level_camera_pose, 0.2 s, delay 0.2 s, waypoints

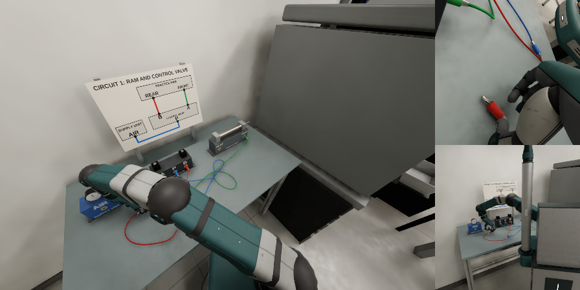R -342 637 261, -17 98 -4, 96 15 -25, 17, tips 16 25 106, 17 69 108, 7 43 74. Base. Camera 658, 0 69 72, 100 0 0
R414659315483598496596515475017t500500500i500500500m500500500 B500500500

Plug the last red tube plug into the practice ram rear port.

R414663315483598496596516475012t501505500i500495500
